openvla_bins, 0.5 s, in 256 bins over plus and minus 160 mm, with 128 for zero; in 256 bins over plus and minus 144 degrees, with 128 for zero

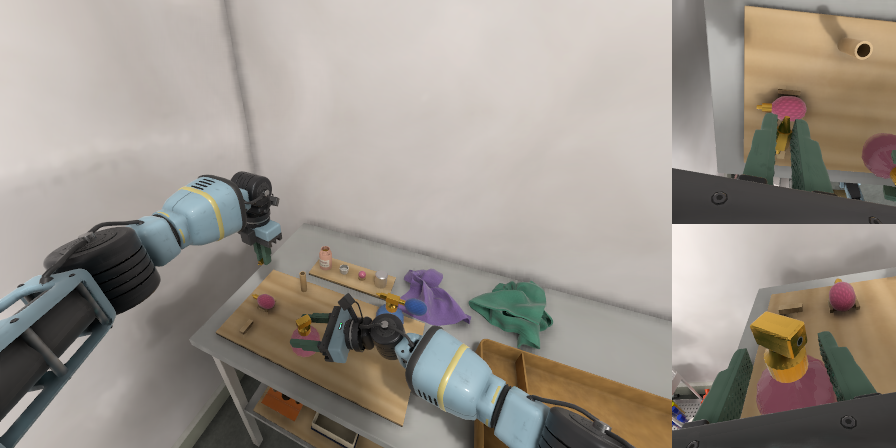R -81 251 637, -92 9 39, 28 -55 78, 58. L -194 92 729, -1 83 56, 84 31 -44, 13. Base. Camera 649, 0 -82 -57

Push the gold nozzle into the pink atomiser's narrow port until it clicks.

127 126 127 129 142 139 133 128 128 128 128 128 128 0 128 128 128
